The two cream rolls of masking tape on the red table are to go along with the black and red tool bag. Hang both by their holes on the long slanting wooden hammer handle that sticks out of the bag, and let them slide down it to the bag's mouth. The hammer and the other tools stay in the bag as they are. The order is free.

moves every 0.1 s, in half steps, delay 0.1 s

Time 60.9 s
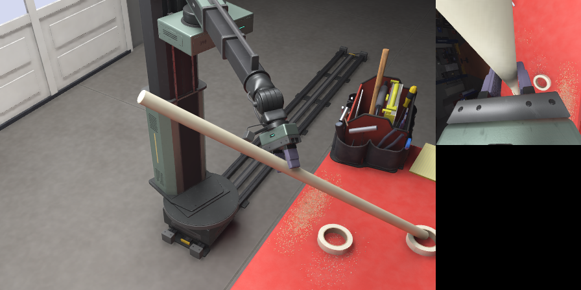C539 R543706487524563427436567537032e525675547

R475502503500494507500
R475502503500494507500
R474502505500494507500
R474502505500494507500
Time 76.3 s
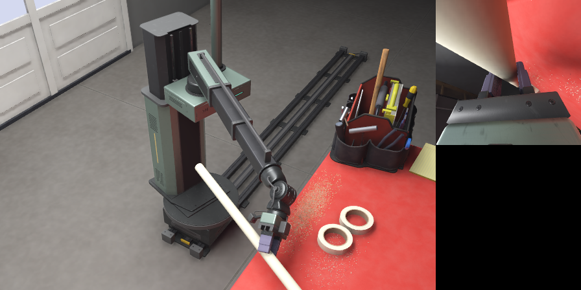C539 R532783479468550420555579528031e540759542

R478494517494514499500
R474494519492518497500
R474496524495520497500
R473496525498520496500
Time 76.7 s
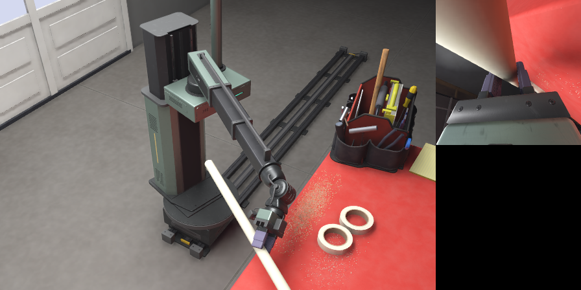C539 R527782483458548423559579517031e540759544

R471498527498520496500
R471500527498522496500
R476502527499522494500
R479504527499522494500
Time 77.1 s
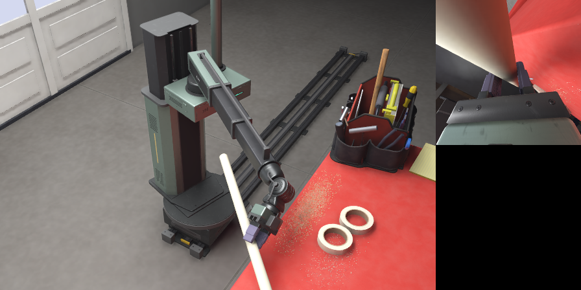C539 R520783489445550433564576503031e539758546

R480504528500522493500
R482506529500522493500
R488508528499520490500
R494510525498518487500
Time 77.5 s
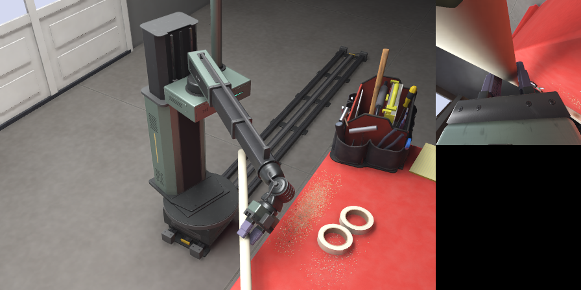C539 R516785495436554445568573492031e539758546

R500514519498516485500
R505518515498514480500
R509518512498512480500
R513516510497512479500
